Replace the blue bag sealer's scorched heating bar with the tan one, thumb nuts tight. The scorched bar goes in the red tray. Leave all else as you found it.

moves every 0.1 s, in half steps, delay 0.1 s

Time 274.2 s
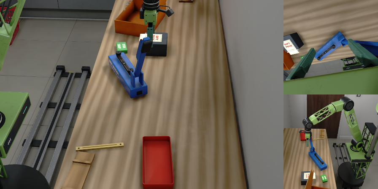C538 R507712608500600500492500400104e403606581

hold
R500500497
R502500489 B500502502
R502500479500502500500 B500504505
R503500470500504500500 B500506507
R504500460500504500500 B500507509
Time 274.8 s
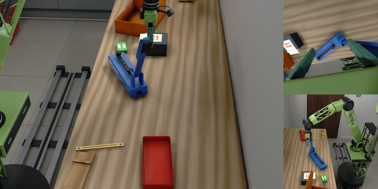C538 R507712608500600500492500400104e403606581

R504500450500504500500 B500509511
R504500443500506500500 B500510513
R506500437500506500500 B500512515
R507500431500506500500 B501513517
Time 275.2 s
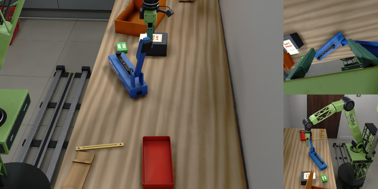C538 R507712607500600500491500400104e403605583

R508500425500508500500 B501514518
R506500419500508500500 B501515518
R504498416499506498500 B501515519
R506500415497508500500 B501516520
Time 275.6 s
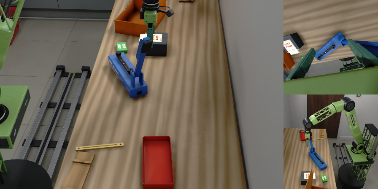C538 R507712608500600501491501400104e403605587

R504500413498508501500 B502516520
R506502415500508500500 B502516520
R504500416500508500500 B502515520
R502498420500508500500 B503515519
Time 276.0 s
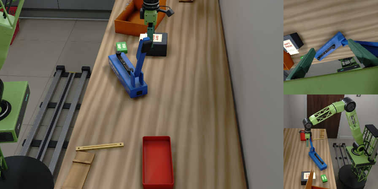C538 R507713608500600500491500400104e402604592

R504502423500506500500 B503514518
R502500427500506500500 B502514517
R501498433498506501500 B502513516
R501500440498506501500 B503511514
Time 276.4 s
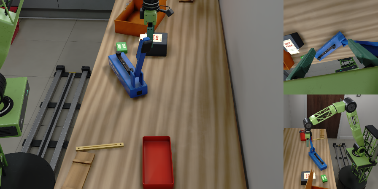C538 R507712608500600501492501400104e402603596

R502502447500506500500 B502509512
R502500454 B502508511
R502498464500504500500 B502507509
R501502474 B501505506
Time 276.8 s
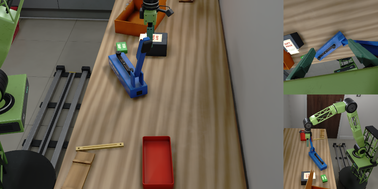C538 R507712608500600500492500400104e402603599

R497498482 B501503504
R501500492
hold
hold
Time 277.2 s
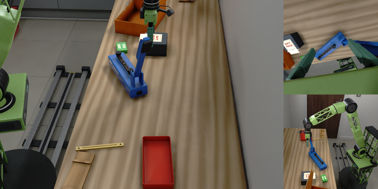C538 R508712609500600500492500400104e402603600

hold
hold
hold
R500488507500508497500
R501472519501516492491
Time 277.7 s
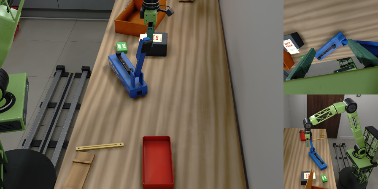C538 R507712609500600500492500400104e402603600

R500452534502530486500
R498442548504544482483
R489444560509552481500
R478458565511556485493
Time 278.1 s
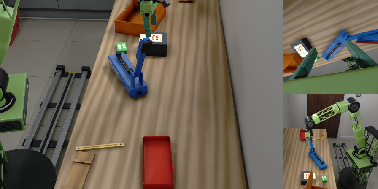C538 R508703616509600501470504405087e394600602

R468482565513558491500
R458504565514556495492
R447530563513556501500
R435556561512556506491
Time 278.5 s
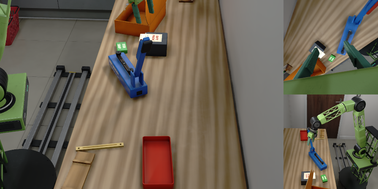C538 R501698630519598504434515426073e383596606

R423582557509556513500
R412600553507554517492
R409616545502552520500
R410620535498546521500
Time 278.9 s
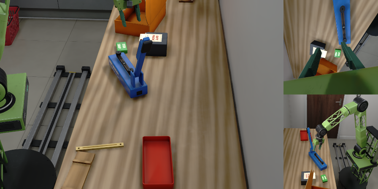C538 R484715643512599504409513461057e380595611

R430594523497534517500
R455560513498520511500
R478528503499510506500
R494508502
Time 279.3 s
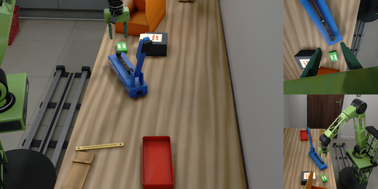C538 R469736648501600500401501487057e386598617

R500500500
hold
hold
hold
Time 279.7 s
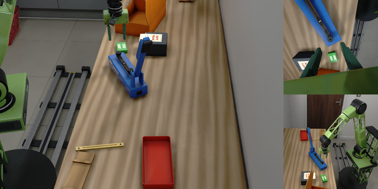C538 R468737649500600500401500489057e386598617

R500506500500516500497
R500514500500534500493
R500524497500552500500
R500528497500566500497
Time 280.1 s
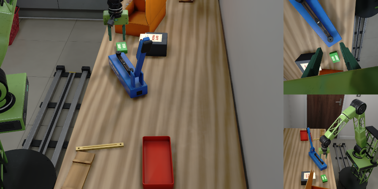C538 R468738649500600500400500501049e387598617

R502530499500572500500
R502532499500574500496
R500532497500574500500
R499530498500570500500
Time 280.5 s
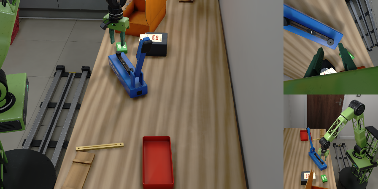C538 R468745648500600500414500551042e392600619

R499524498500558500500
R502518499500542500500
R502508499500522500500
R500502500
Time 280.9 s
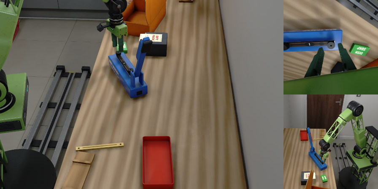C538 R468750648500600500444500583042e395602620

hold
R500500500500500500500
R500502500500500500494
R500512503
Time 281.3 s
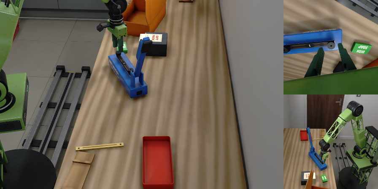C538 R468751648500600500447500585042e395602620

R500522503
R501530502
R500532500
R500524500
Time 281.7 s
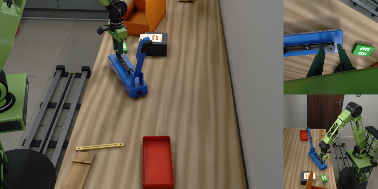C538 R468756648500600500447500585036e398604621

R500512500
R500504500
hold
R500500500500500500479
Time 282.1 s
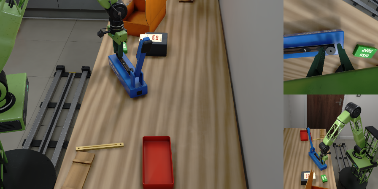C538 R468759648500600500447500585036e401605622

hold
hold
hold
hold
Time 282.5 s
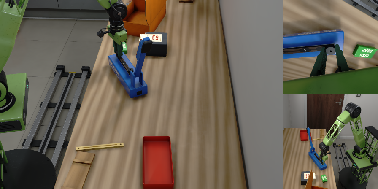C538 R468759648500600500447500585025e401605622

hold
R500500500500496500500
R500500500500472500500
R500500500500452500500
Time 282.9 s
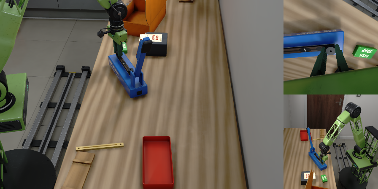C538 R468759648500600500444500583025e401605622

R500500500500464500500
hold
hold
R500500500502466499500
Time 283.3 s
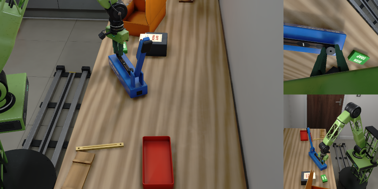C538 R468759648500600500428500569024e401605622

R500500500502432499500
R500500500500422500500
R500498500500422500500
R500498500502420499500
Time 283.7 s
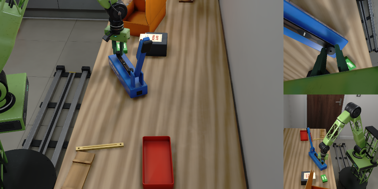C538 R468759648500600500404500529025e401605622

R500498500500420500500
R500498500500422500500
R500498500500422500500
R500498500500420500500
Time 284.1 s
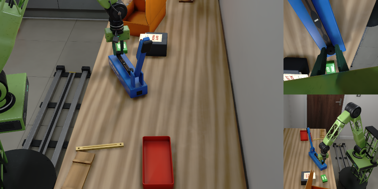C538 R468759648500600500405500470025e401605622

R500498500500420500500
R500498500500420500500
R500500500501422502500
R500500500501422502500
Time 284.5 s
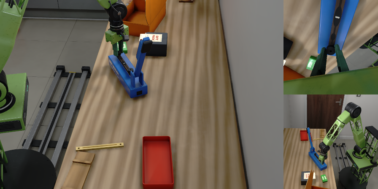C538 R468759648500600500439500421025e401605622

R500500500500420500500
R500498500500420500500
R500498500501420502500
R500500500500422500500
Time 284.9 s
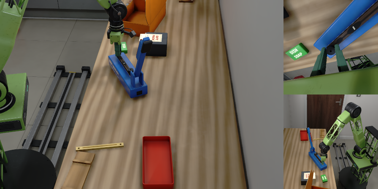C538 R468759648500600500488500401025e401605622

R500498500500422500500
R500498500500420500500
R500498500500420500500
R500498500500420500500
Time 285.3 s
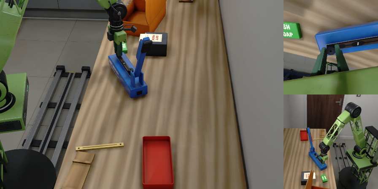C538 R468759648500600500553500415025e401605622

R500498500500420500500
R500500500498422501500
R500500500498422501500
R500500500500420500500
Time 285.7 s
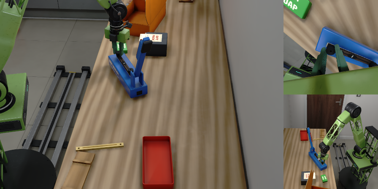C538 R468758648500600500591500460024e401605622

R500498500500420500500
R500498500500422500500
R500500500500422500500
R500498500500420500500
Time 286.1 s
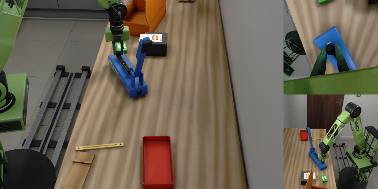C538 R468758648500600500598500519025e401605622

R500498500500420500500
R500498500500420500500
R500498500500422500500
R500498500500422500500
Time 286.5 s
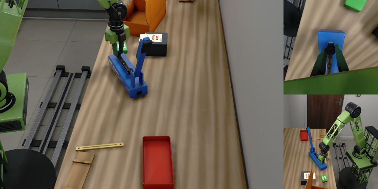C538 R468758648500600500570500571025e401605622

R500500500500420500500
R500500500500420500500
R500500500500420500500
R500498500500422500500
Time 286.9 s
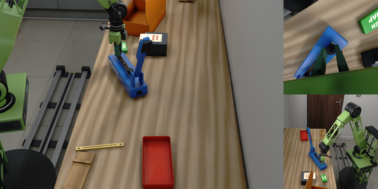C538 R468758648500600500517500599024e401605622

R500498500500442500500
R500500500500474500500
hold
hold
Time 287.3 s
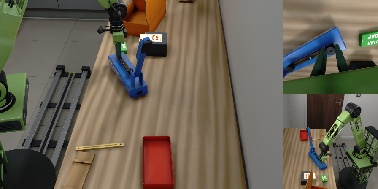C538 R468758648500600500483500599024e401605622

R500500500500500500510
hold
hold
hold
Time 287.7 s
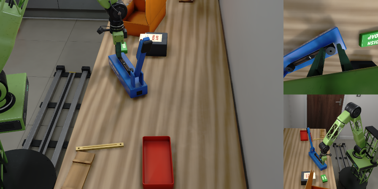C538 R468758648500600500483500599035e401605622

R500500500500508500500
R500500500500536500500
R500500500500566500500
R500500500500578500500
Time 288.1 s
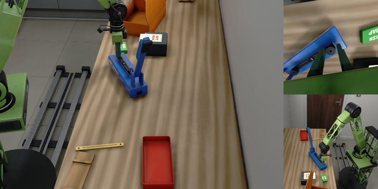C538 R468758648500600500502500600035e401605622

R500500500500578500500
R500500500500578500500
R500500500500580500500
R500500500500580500500
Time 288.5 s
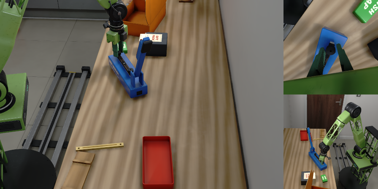C538 R468758648500600500558500581035e401605622

R500500500500578500500
R500500500500578500500
R500500500500578500500
R500500500498580501500
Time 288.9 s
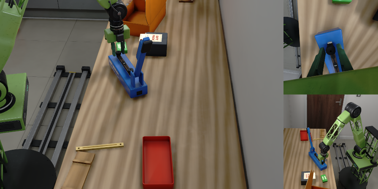C538 R468758648500600500594500534035e401605622

R500500500498580501500
R500500500500578500500
R500500500500578500500
R500500500500578500500
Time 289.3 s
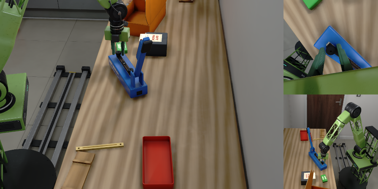C538 R468758648500600500597500475035e401605622

R500500500500580500500
R500500500500580500500
R500500500500582500500
R500500500500582500500
